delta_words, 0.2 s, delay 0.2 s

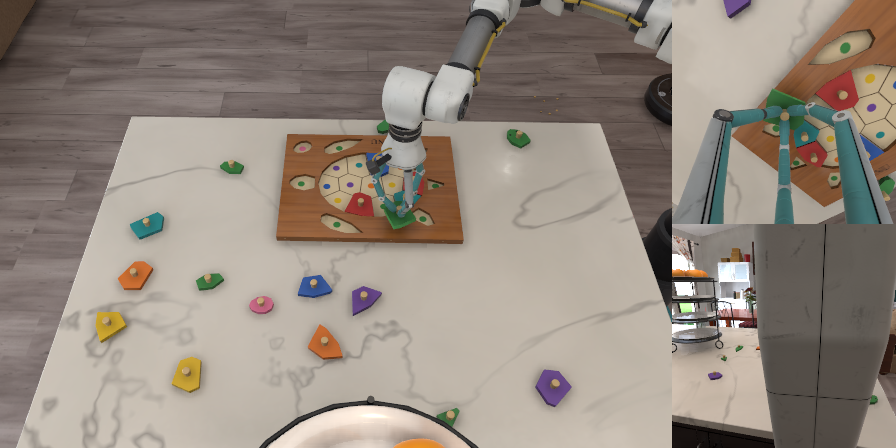R 128 940 742, 3 100 -8, -20 9 98, 9, tips 0 -10 199, 9 6 199, -10 7 199. Base. Camera 1013, 0 80 60, 100 0 0

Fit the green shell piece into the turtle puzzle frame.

R left 26 down 20 away 59 tipnear 1 cw 15 close 9t500509497i486492494m513493495
